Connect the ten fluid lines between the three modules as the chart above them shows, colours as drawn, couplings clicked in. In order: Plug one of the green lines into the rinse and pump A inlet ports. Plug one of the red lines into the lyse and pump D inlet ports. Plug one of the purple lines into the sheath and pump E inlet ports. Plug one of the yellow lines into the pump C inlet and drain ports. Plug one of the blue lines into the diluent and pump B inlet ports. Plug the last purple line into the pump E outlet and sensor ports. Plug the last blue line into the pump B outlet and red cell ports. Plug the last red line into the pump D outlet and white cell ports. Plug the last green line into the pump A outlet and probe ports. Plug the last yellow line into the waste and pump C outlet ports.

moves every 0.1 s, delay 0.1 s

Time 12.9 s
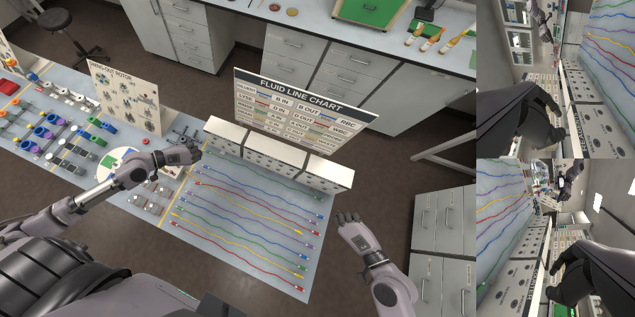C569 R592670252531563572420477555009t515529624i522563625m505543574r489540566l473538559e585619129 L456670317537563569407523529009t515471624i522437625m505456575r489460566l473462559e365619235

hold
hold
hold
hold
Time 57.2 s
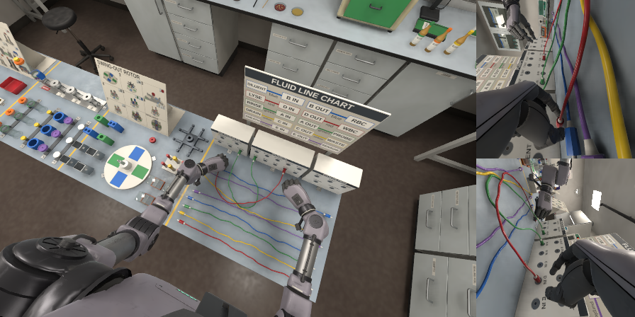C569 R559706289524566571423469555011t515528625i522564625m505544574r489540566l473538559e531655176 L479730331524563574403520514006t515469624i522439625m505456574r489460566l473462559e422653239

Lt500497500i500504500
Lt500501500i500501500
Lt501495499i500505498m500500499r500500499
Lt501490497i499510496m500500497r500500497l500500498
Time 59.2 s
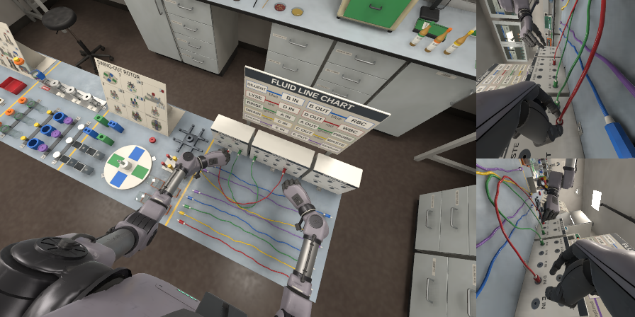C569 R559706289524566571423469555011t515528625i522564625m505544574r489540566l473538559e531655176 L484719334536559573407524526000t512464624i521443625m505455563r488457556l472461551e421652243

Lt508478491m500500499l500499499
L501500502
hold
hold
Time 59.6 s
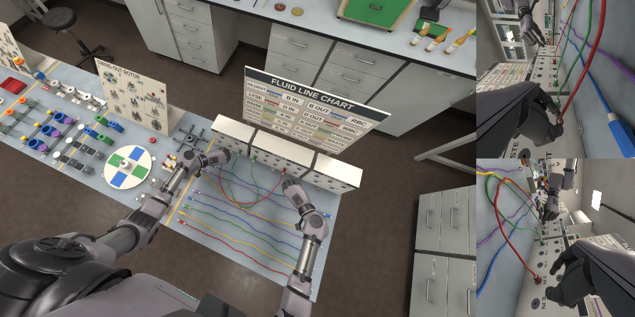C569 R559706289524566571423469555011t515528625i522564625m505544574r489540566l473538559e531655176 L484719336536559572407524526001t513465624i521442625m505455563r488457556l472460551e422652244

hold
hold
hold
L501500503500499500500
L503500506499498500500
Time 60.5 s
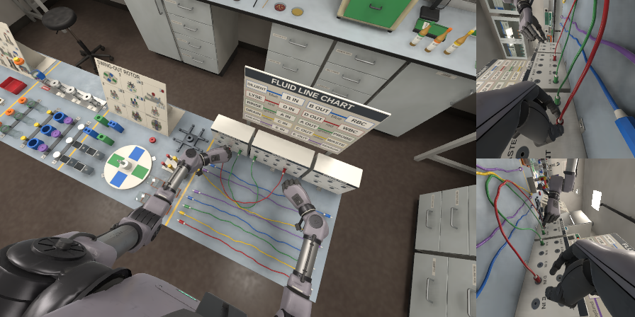C569 R559706289524566571423469555011t515528625i522564625m505544574r489540566l473538559e531655176 L486720338534560573406524524001t514465624i521442625m505455562r488457556l472460551e424652246

L501500502
hold
hold
hold
L501499502
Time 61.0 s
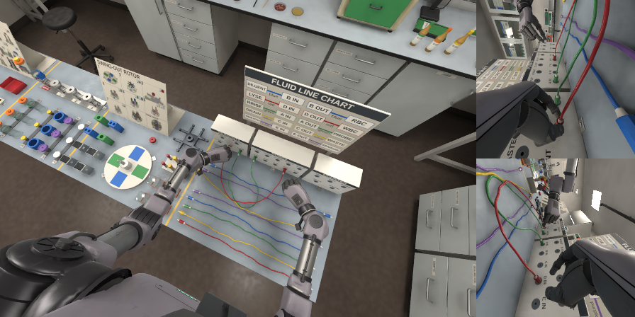C569 R559706289524566571423469555011t515528625i522564625m505544574r489540566l473538559e531655176 L486720339534560573406524524001t514465624i521442625m505455562r488457556l472460551e424652246

L502499503
L502499504
L502499504
L502499504
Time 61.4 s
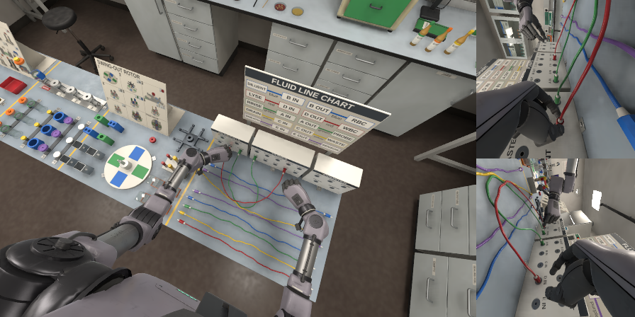C569 R559706289524566571423469555011t515528625i522564625m505544574r489540566l473538559e531655176 L486720339534560573406524524001t515465624i521442625m505455562r488457556l472460551e424652247

L502499505
hold
hold
hold
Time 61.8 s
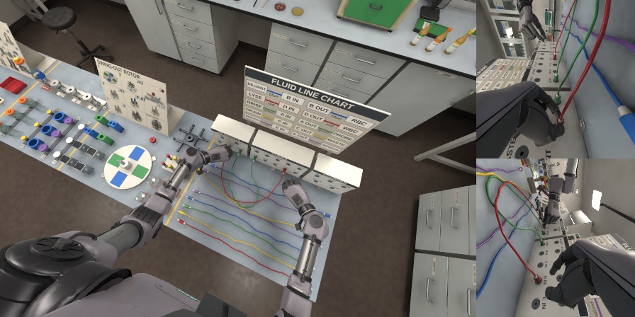C569 R559706289524566571423469555011t515528625i522564625m505544574r489540566l473538559e531655176 L486720340534560573406524524001t515465624i521442625m505455562r488457556l472460551e425652247

L501498504t506474489i498526487
L501497505t506472487i498528485
L502497507t506471487
L503497508
L504497510
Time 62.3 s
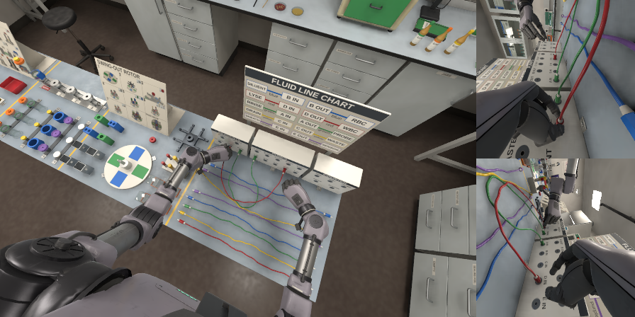C570 R559706289524566571423469555011t515528625i522564625m505544574r489540566l473538559e531655176 L486719340534560572406524524001t515465624i521442625m505455562r488457556l472460551e425652248

L505496511
L506495512
L506494513
hold
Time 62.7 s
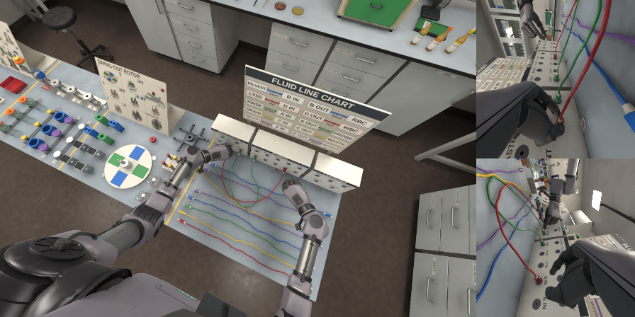C570 R559706289524566571423469555011t515528625i522564625m505544574r489540566l473538559e531655176 L487719341534561572406524524001t516465624i521443625m505455562r488457556l472460551e426651249

L504495510
hold
hold
L503498506501500500500t502485495i499515494
L501499502500500500500t499500500i500501500
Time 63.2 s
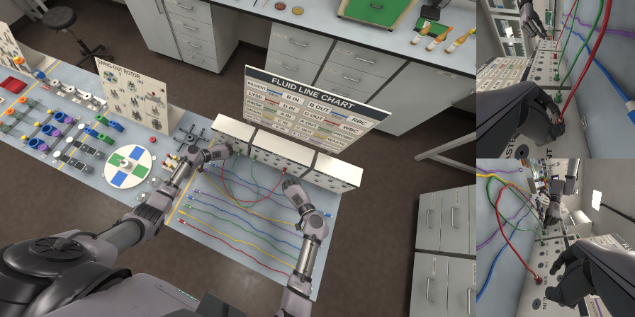C570 R559706289524566571423469555011t515528625i522564625m505544574r489540566l473538559e531655176 L487719341534561572406524524001t516465624i521442625m505455562r488457556l472460551e426651249

L500498499t500501500i500499500
L498496495
L493490487t501500500i500499500
L488485477
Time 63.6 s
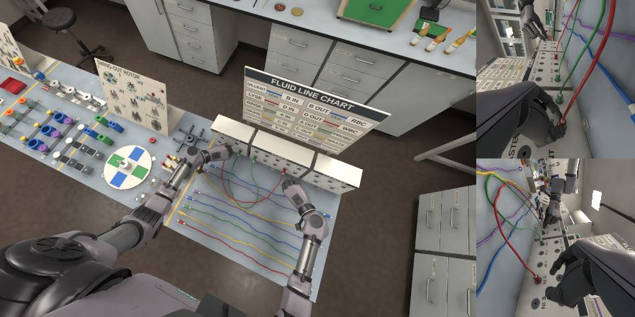C569 R559706289524566571423469555011t515528625i522564625m505544574r489540566l473538559e531655176 L486718340534561572406524524004t515467624i521441625m505455562r488457556l472460551e425652247

L484484471t500504500i500495500m500501503r500501502l500501502
L482484469m500501507r500501505l501502505
L482487471t499504500i500496500m500501509r500503507l501503506
L484490475m500501507r500502506l500502505
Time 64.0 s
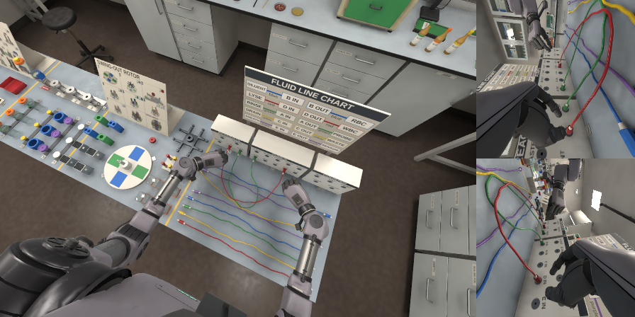C569 R559706289523566571422469555011t515528625i522564625m505544574r489540566l473538559e531655176 L478710326534561572406524524009t515471624i522437625m505457569r489459561l473462555e412652231

L489493483m500500505r500501505l500500504
L494497490i500499500
L497499496m500499502l500500502
hold
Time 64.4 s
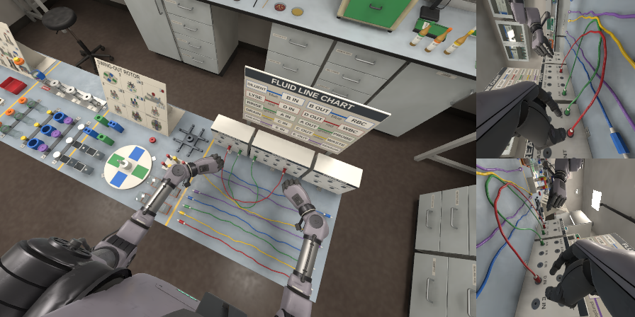C569 R559706289524566571422469555011t515528625i522564625m505544574r489540566l473538559e531655176 L475709321534561572406524524010t515472624i522436625m505457573r489460565l473462559e407651226

hold
hold
hold
B495495500
B490490500
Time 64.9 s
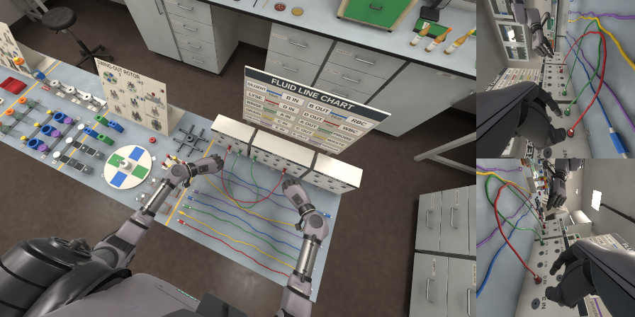C569 R559706289524566571423469555011t515528625i522564625m505544574r489540566l473538559e531655176 L475709321534561572406524524011t515472624i522435625m505456574r489460566l473463559e407651226

B489489500
hold
hold
hold
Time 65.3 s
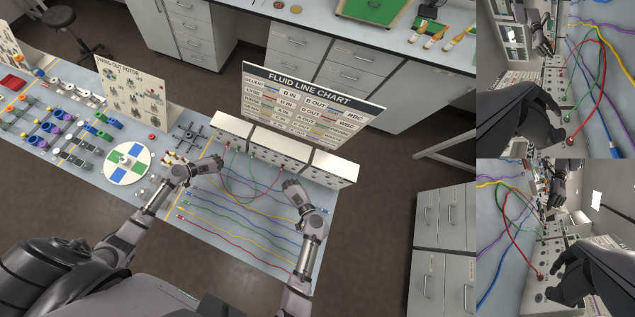C569 R559706289524566571422469555011t515528625i522564625m505544574r489540566l473538559e531655176 L475709321534561572406524524011t515472624i522435625m505456574r489460566l473463559e407651226

hold
R500500499
hold
hold
R508501491504509499500t500501500 L496500499502493498500t500499500i500501500
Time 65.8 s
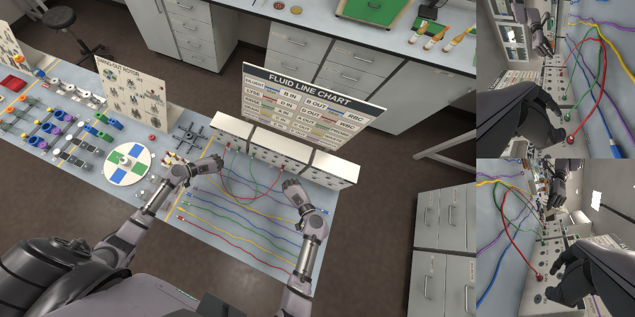C569 R559706289524566571423469555011t515528625i522564625m505544574r489540566l473538559e531655176 L475709321534561572406524524011t515472624i522435625m505456574r489460566l473463559e407651226

R515502483508518499500i500499500 L492500498504486497500t501496499i500503499
R517503476508523499500 L490502494504482496500t500499500i500500501
R518501479507524499500 L491501497503482496500t500497500i500502500
R518500482507524499500 L491501499503482496500t500493498i499506498m500500498r500500498l500500498
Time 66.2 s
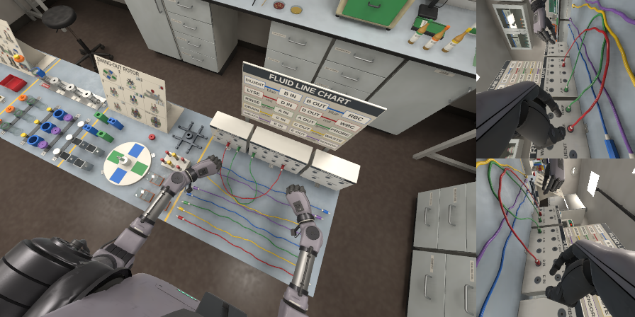C569 R567706281545558567441463572009t515529625i522563625m505544574r489540566l473538559e526654166 L470708321519556581404529503008t515470624i522436626m505456574r489460566l473463559e407650218

R517501482506524500500 L492502498503482496500t500501500i500500499m500501500r500500501l500500501
R517502482504525501500 L492502498502481497500i500498501m500500501r500500501l500500501
R516502483503525501500 L492502498501481497500l500500501
R518503484501526501500 L492504499500478497500
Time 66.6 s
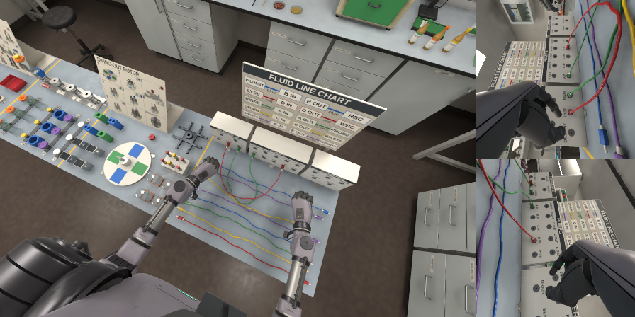C569 R574707274564555554466458584009t515529625i522563625m505544574r489540566l473538559e522653162 L467709320502553585407533481008t515469624i522437625m505457574r489460566l473463560e410651213

R519506483500527501500 L491505498499474496500
R519507483499528502500 L491506499499471497500
R518509484497527502500 L491508499498471498500
R518511486495526503500 L493509500496471499500
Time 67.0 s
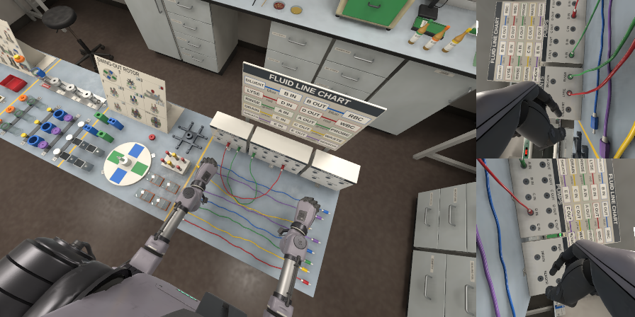C569 R582709265578557525502458591009t515529625i522563625m505544574r489540566l473538559e516652163 L461712320473555579423537448009t515471624i522437626m505456575r489460566l473463560e420652206

R517513487494526503500 L493510501495471500500
R518515487492525503500 L493512502493471501500
R517516489490523504500 L494512503492473502500
R515515491490520504500 L496511503492476503500
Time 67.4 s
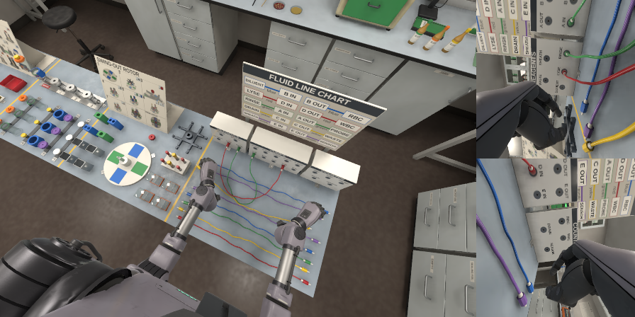C569 R590716257578562491536467587009t515529625i522563625m505544574r489540566l473538559e517653170 L457717319445561557451531419009t515471624i522437626m505456575r489460566l473463560e433653208

R511512494491516503500 L498509503493482503500
R507508495493511502500 L498506502494488503500
R504505497495506501500 L499504501496493502500
L500502501498496501500
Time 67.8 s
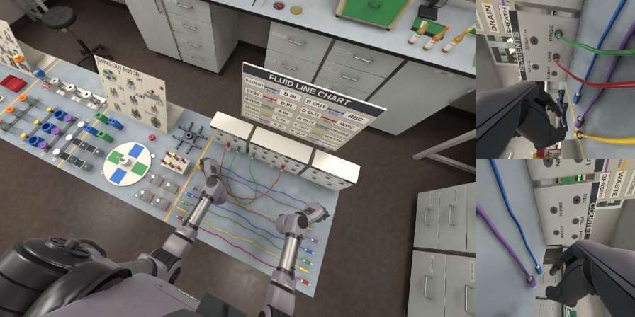C569 R594721253571562468555479581009t515529625i522563625m505544574r489540566l473538559e522654180 L455720319431563536471521407009t515471624i522437626m505456575r489460566l473463560e442654217

R502500500
R501500500
hold
hold
hold
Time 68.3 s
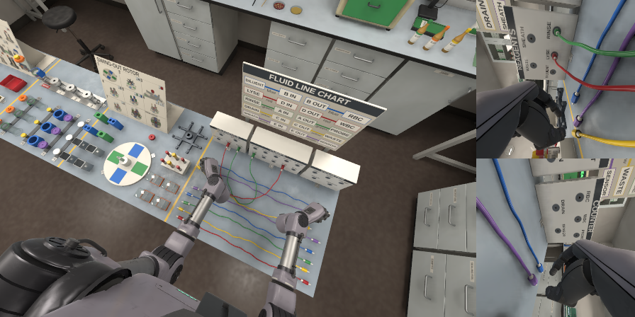C569 R594721253571562467555480581009t515529625i522563625m505544574r489540566l473538559e522654180 L455721319430563534472520406009t515471624i522437626m505456575r489460566l473463560e443654218

hold
hold
L500499501
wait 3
R499511501500500501500 L501511500
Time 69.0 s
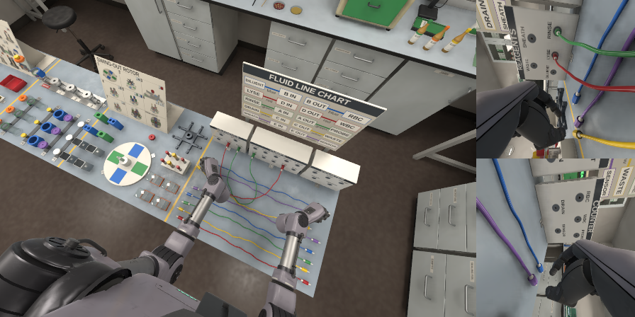C569 R594721253571562467555480581009t515529625i522563625m505544574r489540566l473538559e522654180 L455720320430563534472520406009t515471624i522437626m505456575r489460566l473463560e443654218

R498520502 L502521501
R498520502 L503521501
R499515502 L502516501
R499512500 L500512500
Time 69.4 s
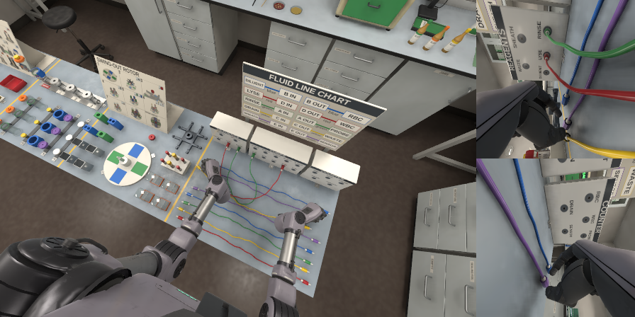C569 R594727254571563467555480581009t515529625i522563625m505544574r489540566l473538559e524654183 L456727320430562534472520406009t515471624i522437626m505456575r489460566l473463560e445654222

R500508500t500502500i500499500 L500508500t500499501i500503500
R500505500t500506500i499496500 L500504499t500496501i500506500
L499503498t501496500i500506499
Rt502506500i499496500 Lt502494500i500507500
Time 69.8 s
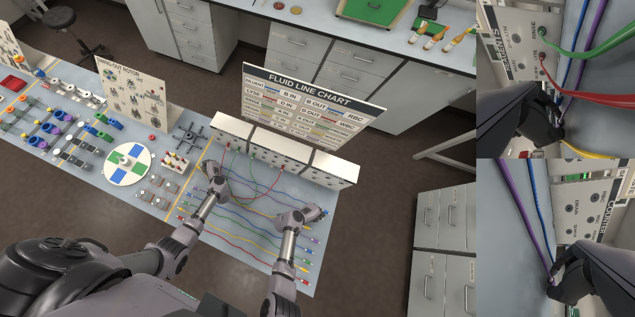C569 R594730254571563467555480581004t513533625i522561626m505544574r489540566l473538559e525654186 L456730320430562534472520406005t513468625i522440626m505456575r489460566l473463560e446654224

Rt502506500i500495500 Lt501494499i499507499
Rt502504499i500497499 Lt502497500i500504499
Rt502509497i499492497m500500498r500500498l500500499 Lt501492497i499508496m500500498r500500498l500500499
R499500496500499500500t503515494i499485494m500500497r500500497l500500497 L498500495500501500500t502486495i499515493m500500497r500500497l500500497
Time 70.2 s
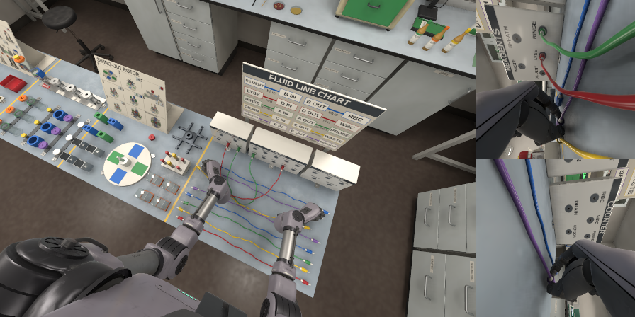C569 R594730255571563467555480581002t514535625i522561626m505544574r489540565l473538559e525654186 L456730320430562535472521406003t514466625i521441626m505456574r489460566l473463559e446654224

R494489487505494499500t503523490i498476489m500500497 L494489485504507497500t503477491i498524488
R487476475509488497500t504525489i498474487m500500497r500500497 L489475472509513494500t504475489i498525487m500500497r500500497
R479475459507483496500t504521492i498478490m500500497r500500497l500500498 L481474455508520494500t505478491i498522489m500500497r500500497l500500498
R475479451503479496500t507522491i498475488m500500497l500500498 L478479447505525497500t507476490i498524488m500500497l500500498
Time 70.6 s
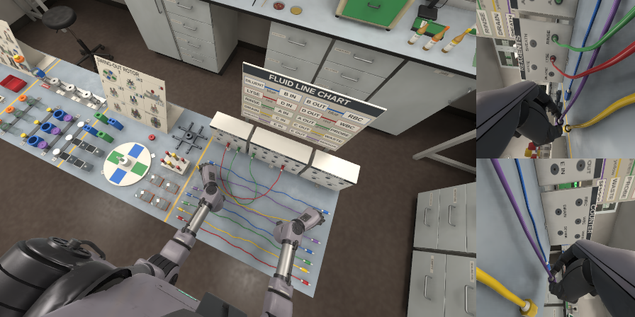C569 R590724248575563481545472585000t511538623i521559625m505544570r489540562l473538556e520654175 L453724313439563547462529412000t511464623i521443625m505456571r489460563l473463557e440654212

R473483447499475496500t508525489i498473486m500500497r500500497l500500498 L477484445502528500500t509474489i498527486m500500497r500500497l500500498
R474484451497474497500t509527487i498472485m500500497l500501498 L480485450500529502500t509473488i498528485m500500497l500500498
R474483474498474499500m500500497r500501497l500501498 L491483466500528501500m500500497r500499497l500499498
R473482500501472500500m500500497l500501498 L504480481500528500500m500500497l500499498
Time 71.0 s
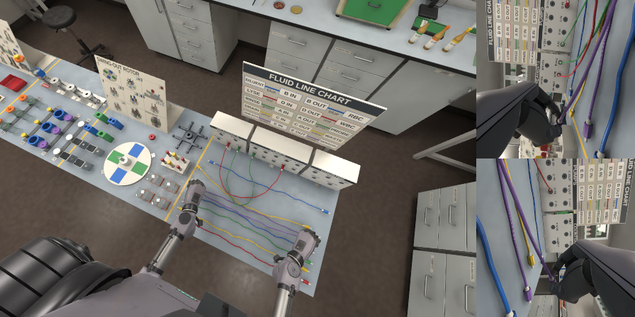C569 R579717230580560507512473595000t511538623i521559625m505544567r489540559l473538554e510645146 L445717292462562568431530434000t511464623i521443625m505456567r489460559l473463554e419644187

R478487529502472500500m500500497r500501498l500501498e504498493 L518482505501528500500m500500497r500499498l500499498
R484491549503472500500 L527484525502528500500
R491491555503474499500 L531486534503526500500
R492494550501477500500t509526488m500501499r500502499l500501499 L529489531502523501500t510473488i498529484m500499499r500499499l500499499
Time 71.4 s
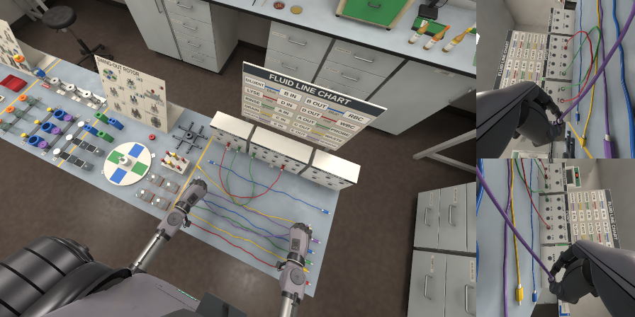C569 R569711247569559543470470590000t511538623i521559625m505544563r488541556l472539551e513645143 L457709298496561579409531471000t510464623i521443625m505456564r488459557l473461552e407642190

R491496549499478500500 L528489531501522502500
R491495554498477500500 L533487537500523502500
R491494558497476500500 L537485541500523503500
R491494558496477500500 L538485542499522504500
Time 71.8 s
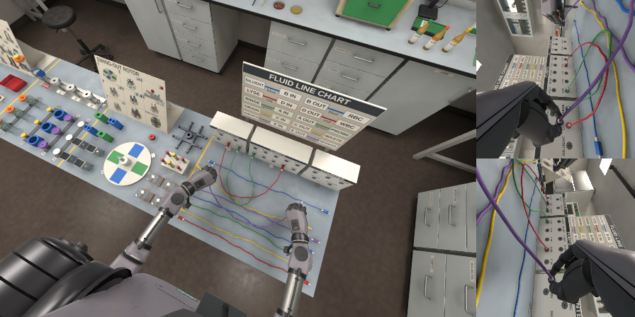C569 R566710266555560559446472579000t511538623i521559625m505545563r488543556l472540551e517650154 L469705310516560578404528498000t511464623i521443625m505455563r488458556l472461551e407647202

R491493559495477500500 L540485542496521504500
R491493558494478501500 L539484543495518504500t511473488r500499499l500499500
R496504545495485501500 L531491536496512504500
R502520529497493500500t510526488i498471484 L519501527498506502500
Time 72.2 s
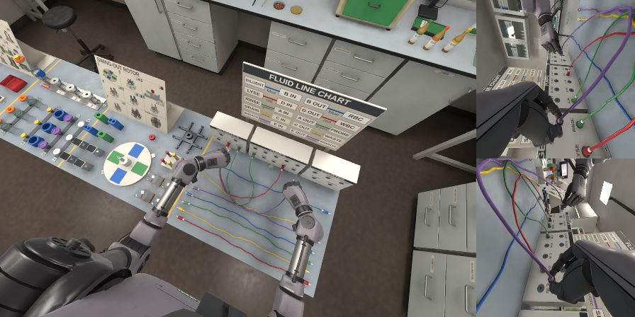C569 R562708291534564568423477560000t511538623i521559625m505545563r488543556l472540551e526655175 L486699326533565569406523524000t511464623i521443625m505455563r488457556l472460551e417653225

R505528516 L509508517
R506522513 L506508514t511473488i498528485
R506512512 L505505511t510481493i498521490m500500499
R504507509 L503503507t510488496i499514494l500500499
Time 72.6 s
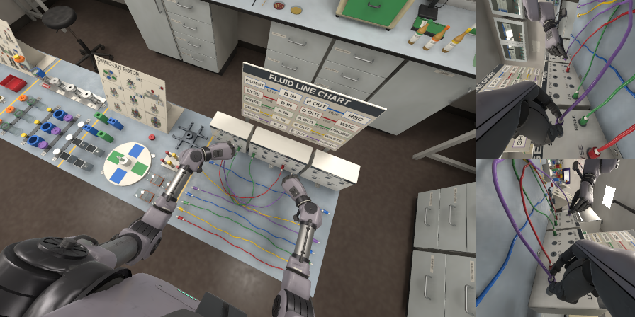C569 R564718299532565568422478558000t512538623i521559625m505545563r488543556l472540551e535654189 L491702335534566567406522526001t513464624i521443625m505455563r488457555l472460551e425654237

R503505507t510522491i498475488 L502503505t508488496
R502503505t509514495i498483492m500500499 L502502504t505487496
R502501504t509511497i499486495 L502501503t502486495
R501502503 L501501502
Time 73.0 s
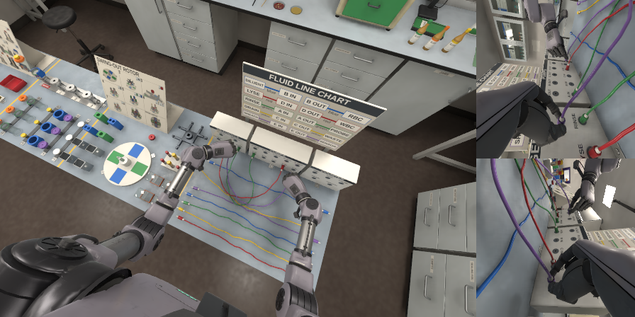C569 R565719301532565568422478558001t514536624i521559625m505545562r488543556l472540551e536654192 L492703336534566567406522526003t518467624i521443625m505455562r488457555l472460550e426654239

Rt505513496
Rt502514495i499487494m500500501 L500500501t501485496i499514495l500500501
hold
hold
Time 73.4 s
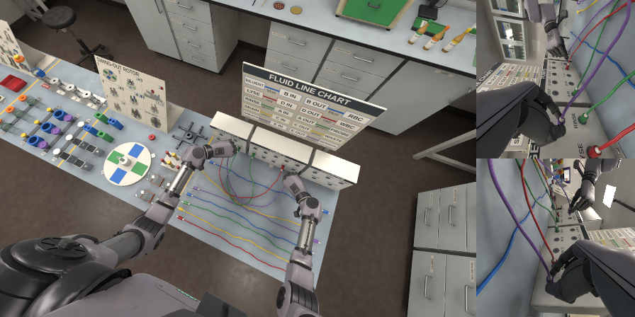C569 R565719302532566568422478558002t517535625i521559625m505545562r488543556l472540551e537654193 L492703337534566567406522526003t517467624i521443625m505455562r488457555l472460550e426654240

L500500500
hold
Rt501514495i499487495
hold
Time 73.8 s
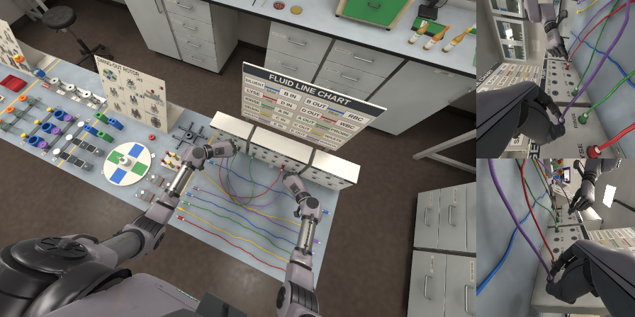C569 R565719302532566568422478558002t517535624i521559625m505545563r488543556l472540551e537654193 L492703337534566567406522526002t516466624i521442626m505455562r488457555l472460551e426654240

hold
R503499503500497501500 L501499503500501500500
R505499506501494501500 L502498506499502500500t502486495
R506498508501495501500t503515495i499486495 L503498508
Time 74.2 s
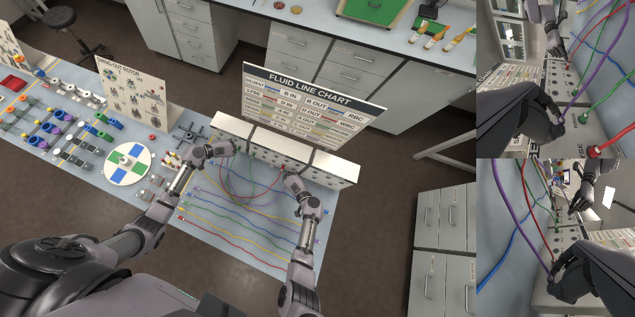C569 R566719303530566569420477556002t515535624i521559625m505545563r488543556l472540551e538653194 L492703337535566566406522527002t516466624i521442626m505455562r488457555l472460551e427653240

R503499506t503514496i499488496 L502500506500501500500
hold
R501499503t503517495i499484494 L501499502
Rt503519493i499481492
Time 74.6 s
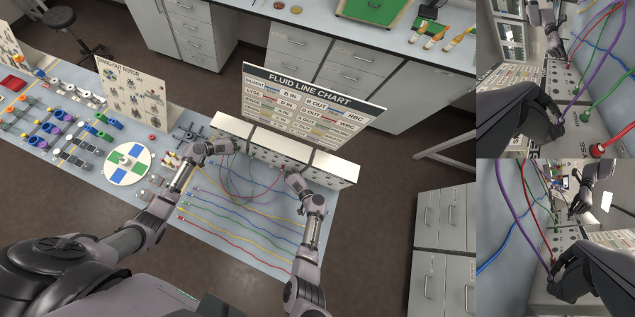C569 R567719304527565571419476553001t515535624i522559625m505545563r488543556l472540551e542653196 L493703339536566566407523528002t515466624i521442626m505455562r488457555l472460551e427653243

Rt503522491i498478490
Rt503525489i498476488 Lt502487496
Rt504528487i498474486
Rt506529487i498472485
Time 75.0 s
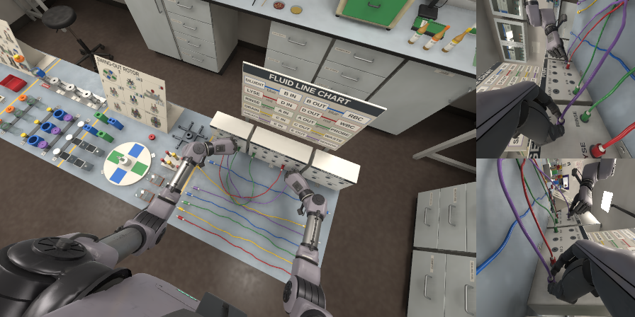C569 R567719304527566570419477553000t513537624i521558625m505545563r488543556l472540551e542653196 L493703339536566566407523528002t514466624i521442626m505455562r488457555l472460551e427653244

hold
hold
L500499502
L501499503
L501499504
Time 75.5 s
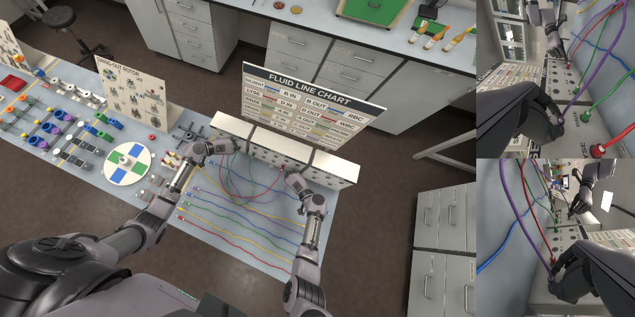C569 R567719304527566570419477553000t512537624i521558625m505545563r488543556l472540551e542653196 L493703340536566566407523528002t514466624i521443626m505455562r488457555l472460551e428653244

L501499504t502484495i499516493
L501499504t502481493i498519491
L501499504t503478492i498522490
L502499504t504475490i498524488
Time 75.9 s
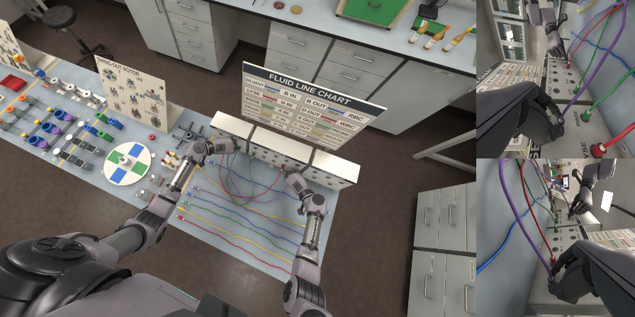C569 R567719304527566570419477553000t512537624i521558625m505545563r488543556l472540551e542653197 L493703340536566566407523528002t514466624i521443625m505455562r488457555l472460551e428653244

Lt505472488i498526486
Lt506470487i498527485
hold
hold
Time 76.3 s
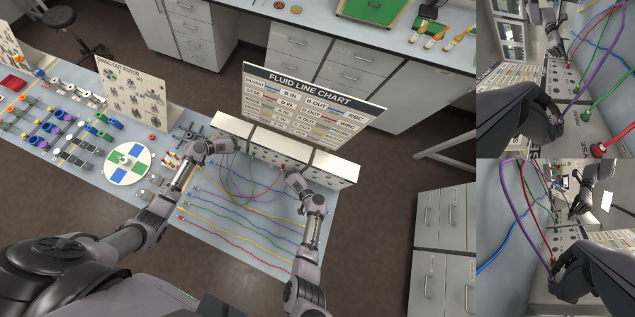C570 R567719304527566570419477553000t512537624i521558625m505545563r488543556l472540551e542653197 L493703340536567566407522528001t512465624i521444625m505455562r488457555l472460551e428653245

R498499498 L503500504
R497499493 L504500505
R497500494 L505499505
Rt509521492i498479490 L506498506
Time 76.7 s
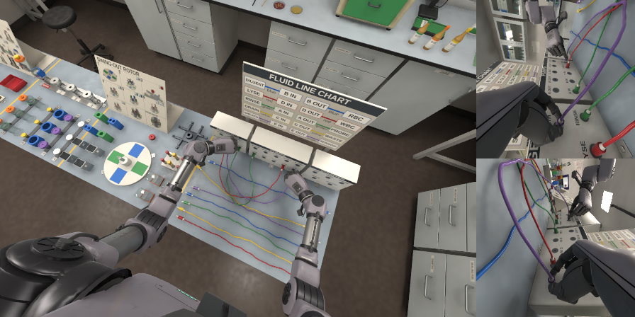C569 R566719302527566570419476553000t511537623i521558625m505545563r488543556l472540551e541653194 L494703341536567566407522528001t512465624i521444625m505455562r488457555l472460551e429653245

Rt509513496i499487495m500500499 L506497508
R502499501t509512496i499488495 L506496509
Rt507513496 L507496510
Rt504513496 L508496512
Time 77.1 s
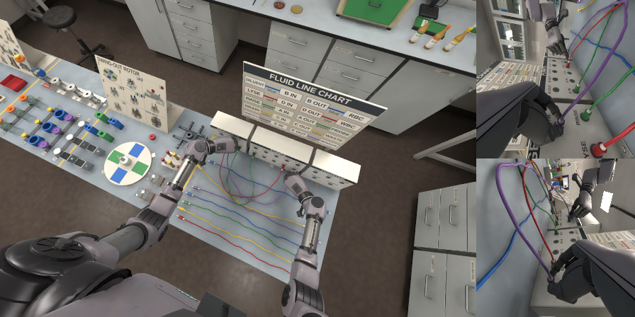C570 R566719302527565570419476553001t515536624i521559625m505545562r488543556l472540551e541653194 L494703341535567565407522528001t513465624i521444625m505455562r488457555l472460551e429653246

hold
hold
R501499502
Rt502514495m500500501
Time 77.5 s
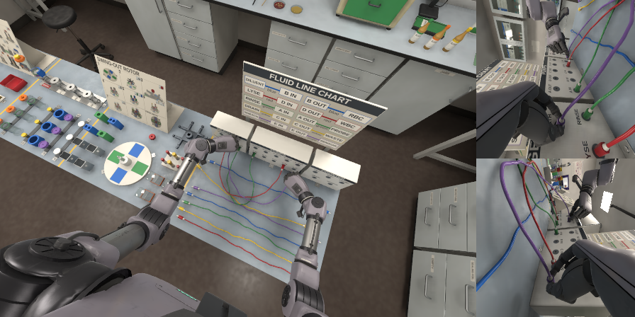C570 R566719302527566570419476553002t516535624i521559625m505545562r488543556l472540551e541653194 L495703342535567565407522528001t513466624i521444625m505455562r488457555l472460551e430652247

hold
hold
R502498503
R503498505
